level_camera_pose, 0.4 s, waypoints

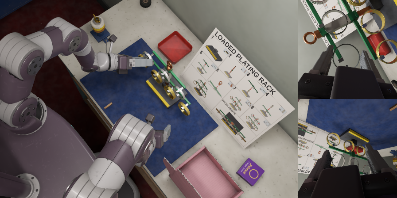R 36 1192 310, 29 77 57, -96 25 15, 80. L -5 1188 579, 92 34 18, -38 78 49, 64. Base. Camera 1387, 1 94 34, 100 -1 0
R509798327529577557404525515080 L499797395592534518462578549064 B500500500

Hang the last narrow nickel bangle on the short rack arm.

L501799396593534516463579549052
